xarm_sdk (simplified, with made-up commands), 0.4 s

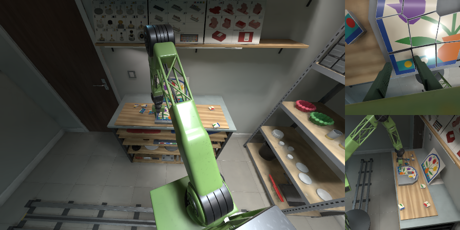R 793 17 939, 0 0 -100, -36 -93 0, 57. Base. Camera 17 167 1740, 67 -24 -70, -34 -94 0
arm.set_servo_cartesian([793.4, 16.9, 938.7, -180.0, -0.2, -21.4])
arm.set_gripper_position(463)
base.move(0.0, 0.0, 0.0)

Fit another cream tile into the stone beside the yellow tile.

arm.set_servo_cartesian([806.4, 22.6, 949.7, -180.0, -0.2, -20.1])
base.move(0.1, 0.1, 0.0)
